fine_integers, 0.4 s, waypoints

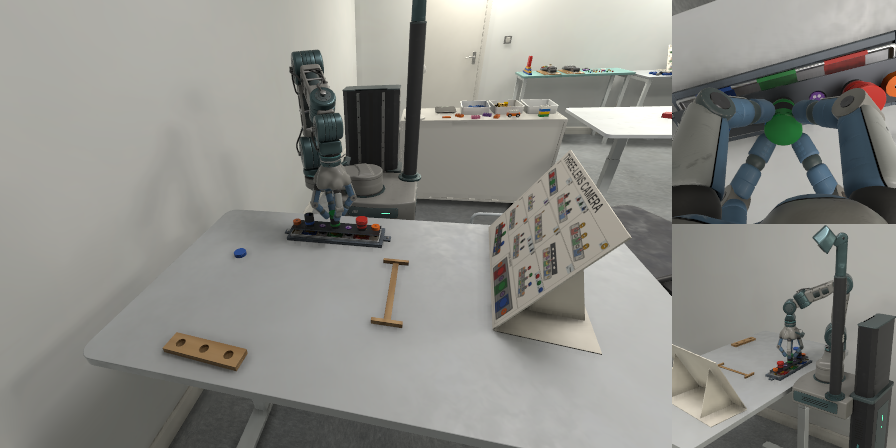R 328 -49 86, 1 0 -100, 87 50 0, 31, tips 0 -25 156, 24 0 156, 0 24 156, -25 0 156. Base. Camera 1165 189 568, -82 -23 -52, -23 97 -7
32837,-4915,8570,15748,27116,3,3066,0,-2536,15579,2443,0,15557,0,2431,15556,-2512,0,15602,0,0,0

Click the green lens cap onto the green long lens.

32832,-4928,9224,15718,27149,-19,1536,0,-1410,15151,524,0,14632,0,611,14736,-492,0,14681,2,-1,1
